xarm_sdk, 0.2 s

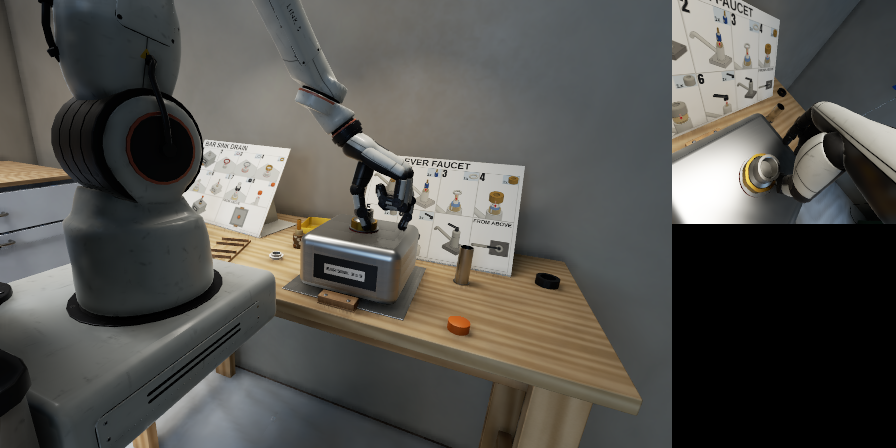R 503 -156 972, 1 -3 -100, 35 -94 3, 33, tips 9 33 174, 21 112 178, 9 62 106, -14 57 94, -30 56 84. Base. Camera -199 -335 1181, 88 36 -29, 39 -92 5
arm.set_servo_cartesian([503.4, -156.3, 972.1, 178.2, 0.3, 20.4])
arm.set_gripper_position(203)
arm.move_thumb(9.2, 32.9, 174.0)
arm.move_index(21.4, 111.9, 178.1)
arm.move_middle(8.5, 61.7, 105.6)
arm.move_ring(-14.0, 57.1, 94.0)
arm.move_little(-30.2, 56.0, 84.0)
base.move(0.0, 0.0, 0.0)

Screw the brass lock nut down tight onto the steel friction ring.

arm.set_servo_cartesian([511.6, -119.5, 971.8, 178.5, 0.2, 20.3])
arm.set_gripper_position(310)
arm.move_thumb(22.1, 15.1, 176.7)
arm.move_index(21.5, 111.7, 178.1)
arm.move_middle(8.8, 61.5, 105.6)
arm.move_ring(-14.0, 57.0, 93.3)
arm.move_little(-29.8, 56.0, 84.1)
base.move(0.1, 0.2, 0.1)
